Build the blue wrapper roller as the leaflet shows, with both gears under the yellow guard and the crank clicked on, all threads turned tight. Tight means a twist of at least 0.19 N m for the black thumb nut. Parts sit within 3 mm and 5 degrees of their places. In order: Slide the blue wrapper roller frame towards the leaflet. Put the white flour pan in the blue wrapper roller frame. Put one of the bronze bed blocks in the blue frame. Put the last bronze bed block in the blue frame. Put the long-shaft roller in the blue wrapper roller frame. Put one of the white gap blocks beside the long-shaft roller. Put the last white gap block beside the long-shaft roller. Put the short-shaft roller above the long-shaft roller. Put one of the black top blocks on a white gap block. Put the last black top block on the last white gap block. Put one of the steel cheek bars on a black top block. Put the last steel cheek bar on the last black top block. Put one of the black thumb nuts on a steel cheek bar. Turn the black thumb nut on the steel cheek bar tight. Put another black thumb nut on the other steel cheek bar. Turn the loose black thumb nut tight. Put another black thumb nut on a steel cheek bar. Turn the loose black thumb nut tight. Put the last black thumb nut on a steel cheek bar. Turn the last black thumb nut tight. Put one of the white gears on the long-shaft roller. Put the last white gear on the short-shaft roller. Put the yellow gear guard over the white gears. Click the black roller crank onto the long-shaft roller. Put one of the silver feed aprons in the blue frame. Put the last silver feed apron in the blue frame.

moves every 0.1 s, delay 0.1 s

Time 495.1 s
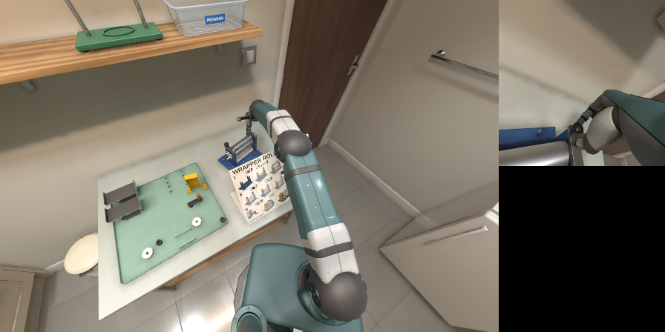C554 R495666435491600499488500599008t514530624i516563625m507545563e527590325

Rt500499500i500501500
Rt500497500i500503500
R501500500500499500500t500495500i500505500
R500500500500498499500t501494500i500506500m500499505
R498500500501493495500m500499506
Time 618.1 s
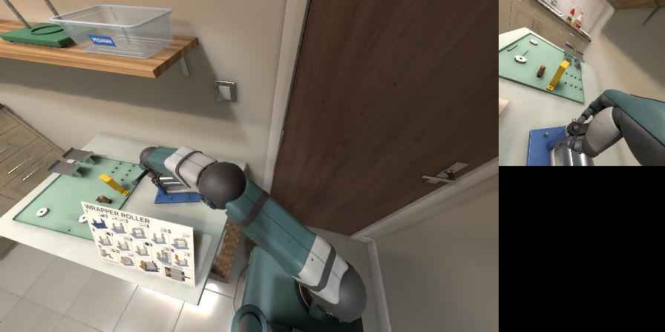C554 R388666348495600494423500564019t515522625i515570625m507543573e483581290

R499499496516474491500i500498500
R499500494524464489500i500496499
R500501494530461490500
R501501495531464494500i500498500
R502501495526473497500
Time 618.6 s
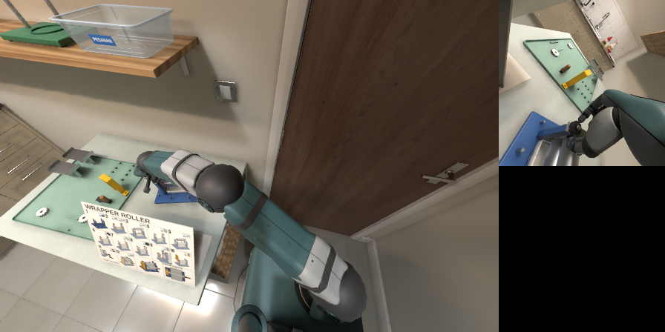C554 R388666347505596528402499520019t515523624i515571625m507543574e483579287

R502501496518483499500
R501501498509492500500
R500500500503497500500
hold
hold
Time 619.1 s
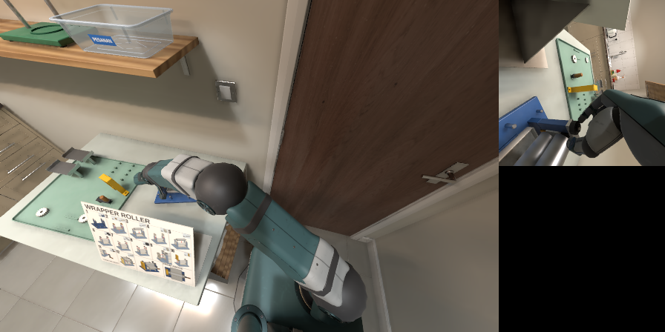C554 R388666347495584554400500492019t515523624i515570626m507543574e484575285

Rt500505500i500494500
Rt500510500
Rt500506500i500494499
Rt500504500i500499499
Ri500494499
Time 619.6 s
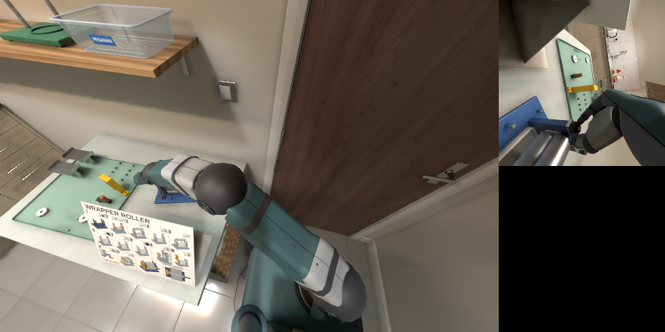C554 R387666347496584554400500492010t515530624i515566626m507543574e484575285

Rt501517495i503480494m500500499
Rt503532486i506465485m500500497
Rt505538480i509459478
R501500500499501500500t504534483i507463481m500500497
R501500501495504500500t504528488i506467485m500500497
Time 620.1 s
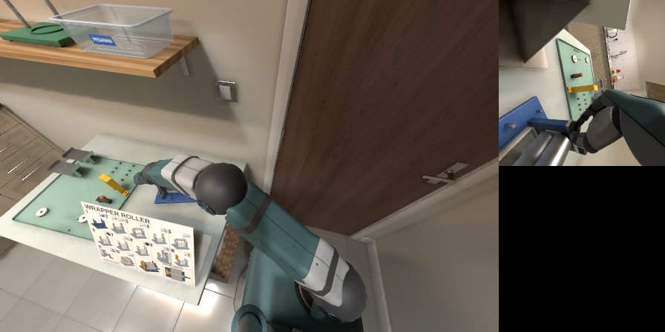C554 R387666347495584554400500492002t514536622i515564625m507543571e484575285

R502504501489510499500t505515494i504479491m500500497
R502504503479519500500t504509496i503482492m500500497
R502504504472529503500t504506498i502486494m500500497
R503505505469537507500t504501500i502490497m500500497
R504505505469540510500t504497501i501494498m500500497
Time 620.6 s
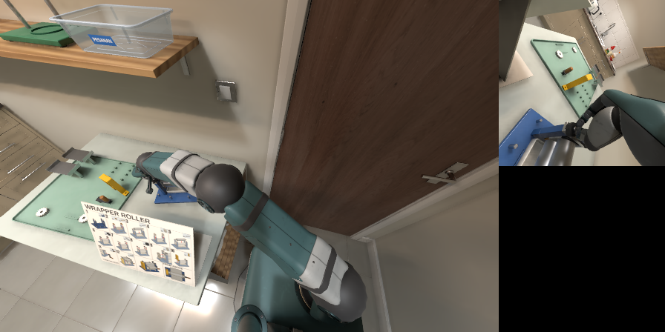C554 R387664348504597525403498524000t511544620i516557624m507544566e483579287

R505506503476535510500t504495502i500497499m500500497
R505507501483526508500t504492503i499500500m500501498
R504507500491514505500t504492503i500501500
Rt504493503i500499500m500501501
hold
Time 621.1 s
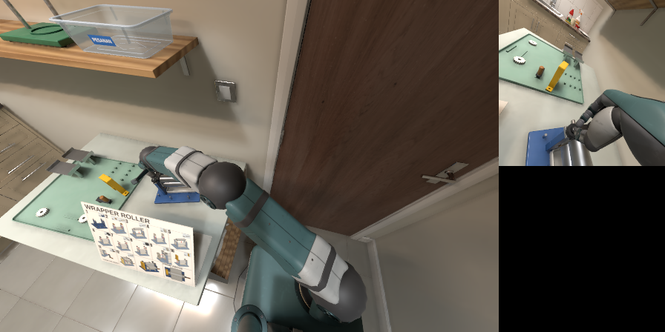C554 R387664348494600494424499565000t512541621i516558624m507545563e483581290

Rt503496502i500497500m499500502
R500500500500500500500m499499503
hold
Rt502498501i500497499m500500503
R500502499t501500500
Rt501501500i500497499m500500501
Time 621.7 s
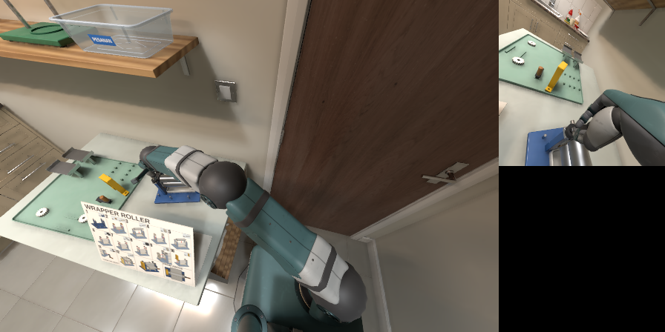C554 R387664348493600494424499565000t515539622i516556624m506544567e483580289

R500500500t501502500i500496499m500500499
Ri501496499m500500498
Rt502504499i501495498
Rt501504499m500500498
Rt501506499i501493498m500500498
R500502499t501504499i501495498m500500499
R501506498499500499500t500496501i499503501m500500502
R501509497t500486502i499513502m500498505
